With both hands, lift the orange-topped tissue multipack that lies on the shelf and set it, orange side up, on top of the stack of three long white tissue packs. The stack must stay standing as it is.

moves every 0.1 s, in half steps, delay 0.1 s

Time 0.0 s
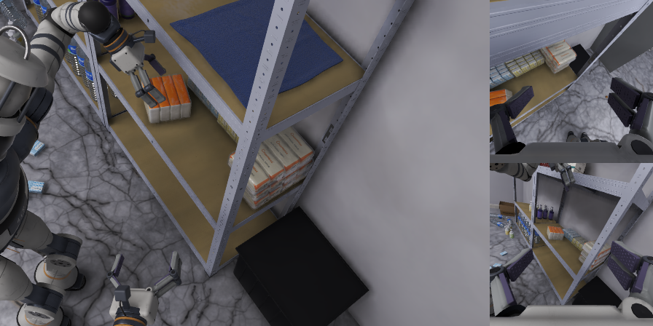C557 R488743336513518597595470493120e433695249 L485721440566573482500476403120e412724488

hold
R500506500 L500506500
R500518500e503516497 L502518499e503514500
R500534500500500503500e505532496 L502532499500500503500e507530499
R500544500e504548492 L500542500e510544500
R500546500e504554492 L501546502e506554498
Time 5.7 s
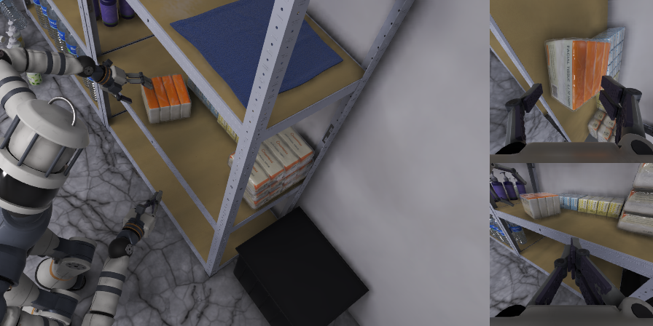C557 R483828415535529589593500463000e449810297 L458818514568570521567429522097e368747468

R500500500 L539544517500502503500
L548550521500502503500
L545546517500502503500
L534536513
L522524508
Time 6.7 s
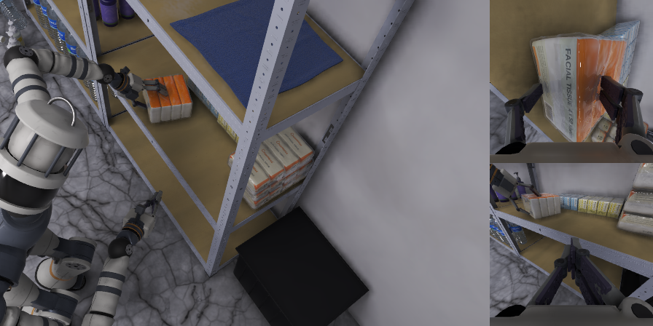C557 R483828415535529589593500463000e449810297 L471831519568570520567429521097e382754479

L503506500498500501490
hold
hold
L503508500500502503490
L504508499500502503490
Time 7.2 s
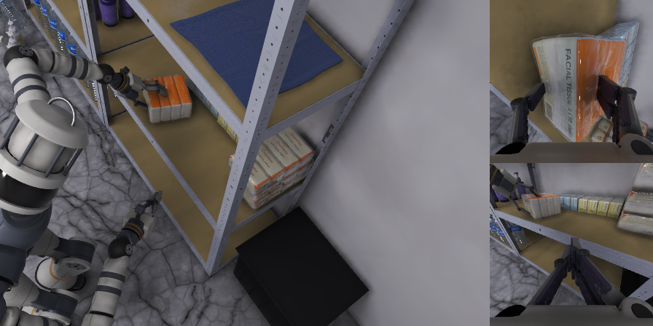C557 R483828415535529589593500463000e449810297 L471831519568570521567429521090e382754479

L504508499500500503490
L504506499498500501490
hold
L503508500498500501490
L504508502500500503490
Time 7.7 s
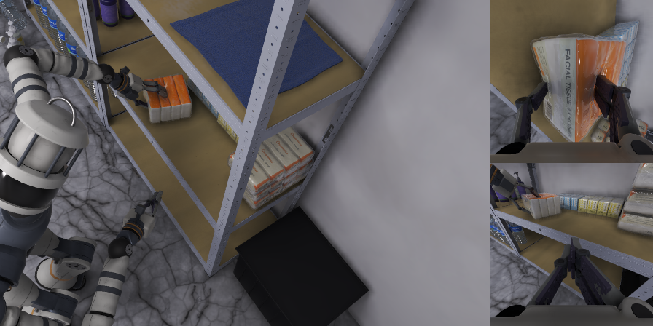C557 R483828415535529589593500463000e449810297 L471830519568570521567429521082e382753479

L503508500500502503490
L504508499500502503490
L503508500497500503490
L504508499497500503490
L504510499500502503490
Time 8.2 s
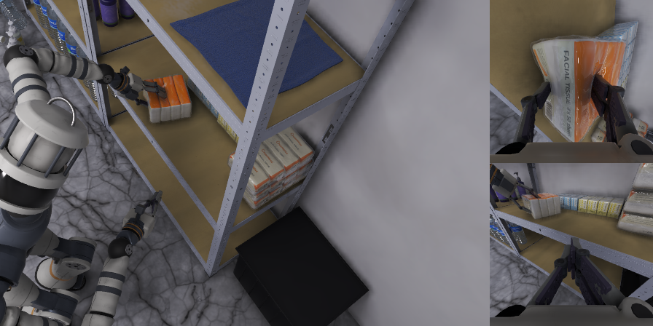C557 R483828415535529589593500463000e449810297 L471830519568570521567429521069e382753479

L504510499500502503490
L504510499498500504490
L503510500497500503490
L504512499498502501490
hold
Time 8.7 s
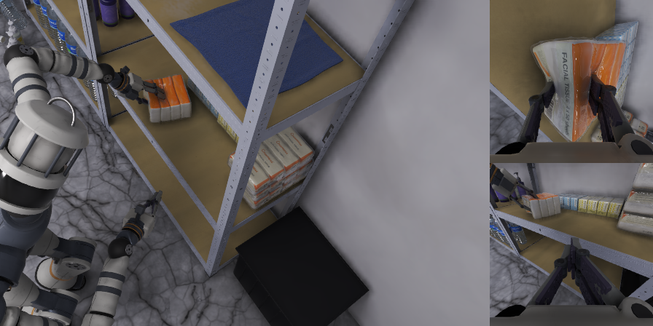C557 R483828414535529589593500463000e449810297 L471830519568570521567429521053e382754479

hold
L504510499498500504500
L503510500498500504493
L504512499498500504504
hold
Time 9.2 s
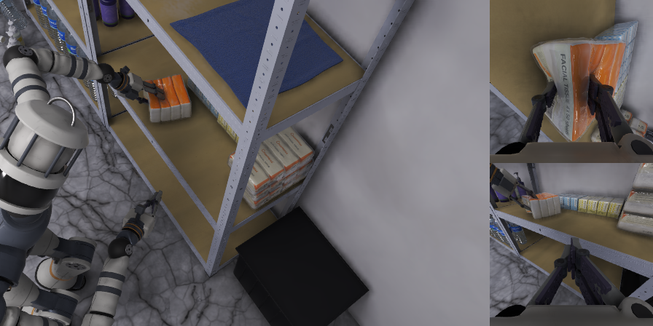C557 R483828414535529589593500463000e449810297 L471830519568570521567429520050e382753479

hold
L503510500498500501504
hold
hold
hold
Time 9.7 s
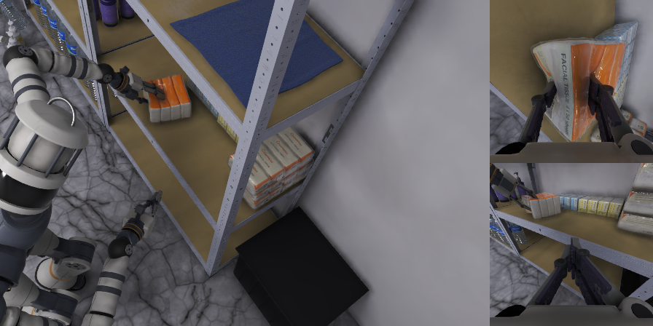C557 R483828414535529589593500463000e449810297 L471830519568570521567429521051e382753479

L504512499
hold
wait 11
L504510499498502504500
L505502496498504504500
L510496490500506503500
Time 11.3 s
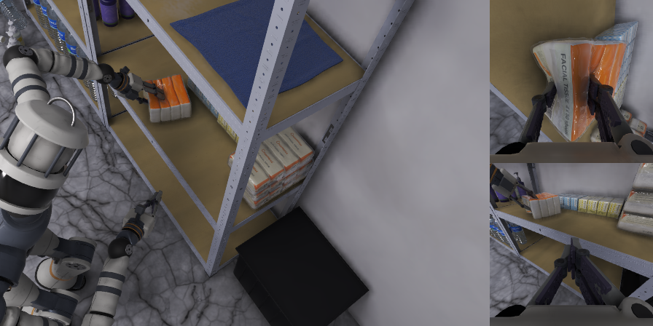C557 R483828414535529589593500463000e449810297 L471830519568570521567429521050e382753479

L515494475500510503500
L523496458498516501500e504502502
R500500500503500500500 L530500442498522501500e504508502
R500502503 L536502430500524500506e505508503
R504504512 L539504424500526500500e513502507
